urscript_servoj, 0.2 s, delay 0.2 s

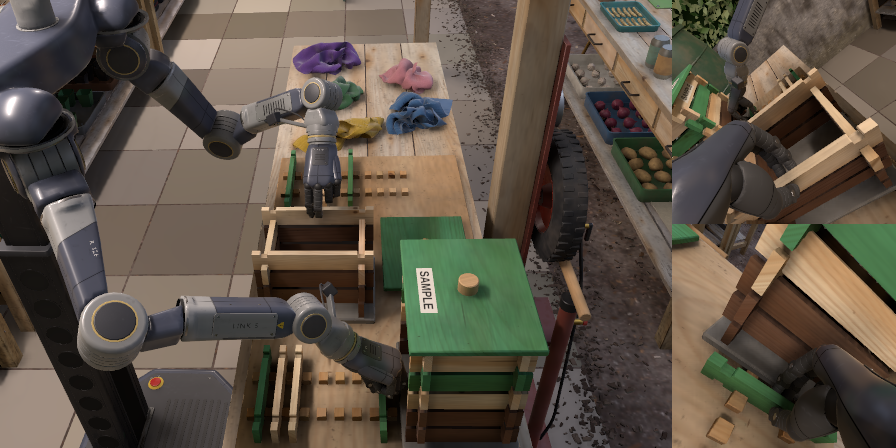R joints 53 61 -98 66 45 -35 31, 617 -306 50, 5 0 -100, 100 2 5, 11, tips 15 34 125, 24 60 126, 6 59 126, -10 40 66, -21 39 60. L joints 15 40 -31 83 58 -99 -58, 480 49 189, 0 -3 -100, -1 100 -3, 13, tips 16 -33 125, 24 -60 126, 7 -60 126, -10 -42 56, -22 -42 51. Torso joints 722. Base. Camera 597 -1029 1025, -5 77 -63, 100 4 -3
servoj([0.9206, 1.0681, -1.7184, 1.1454, 0.7873, -0.6064, 0.5466]) # right
rq_move(227) # right
set_thumb([0.015, 0.034, 0.125]) # right
set_index([0.024, 0.060, 0.126]) # right
set_middle([0.006, 0.059, 0.126]) # right
set_ring([-0.010, 0.040, 0.066]) # right
set_little([-0.021, 0.039, 0.060]) # right
servoj([0.2645, 0.6936, -0.5442, 1.4540, 1.0194, -1.7256, -1.0061]) # left
rq_move(222) # left
set_thumb([0.016, -0.033, 0.125]) # left
set_index([0.024, -0.060, 0.126]) # left
set_middle([0.007, -0.060, 0.126]) # left
set_ring([-0.010, -0.042, 0.056]) # left
set_little([-0.022, -0.042, 0.051]) # left
set_torso([0.722])
set_base([0.000, 0.000, 0.0000])

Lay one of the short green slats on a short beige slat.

servoj([0.9243, 1.0761, -1.7119, 1.1645, 0.7864, -0.6236, 0.5519]) # right
rq_move(255) # right
set_thumb([0.016, 0.044, 0.122]) # right
set_index([0.023, 0.055, 0.124]) # right
set_middle([0.006, 0.054, 0.124]) # right
set_ring([-0.010, 0.040, 0.064]) # right
set_little([-0.021, 0.039, 0.057]) # right
servoj([0.3382, 0.6725, -0.5028, 1.5346, 0.9752, -1.7447, -0.9072]) # left
rq_move(213) # left
set_thumb([0.015, -0.031, 0.125]) # left
set_index([0.024, -0.062, 0.126]) # left
set_middle([0.007, -0.062, 0.126]) # left
set_ring([-0.010, -0.040, 0.062]) # left
set_little([-0.021, -0.040, 0.055]) # left
set_base([0.000, 0.000, 0.0002])
